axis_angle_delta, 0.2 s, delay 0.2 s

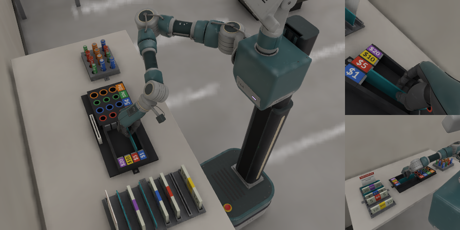R 521 -158 66, 7 -7 -100, 99 -14 8, 0, tips 15 40 124, 24 54 125, 6 54 125, -10 43 56, -22 42 51. Base. Camera 784 588 1179, -32 -52 -79, -86 51 1

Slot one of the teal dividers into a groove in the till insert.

position: 0.0 -0.1 -1.2; rotation: -0.97 0.25 0.00 1.5; thumb: 0.3 1.3 -0.5; index: -0.2 -0.7 -0.3; middle: 0.0 -0.6 -0.3; ring: 0.0 0.0 0.0; little: 0.1 -0.1 0.1
base: 0.0 0.0 0.0
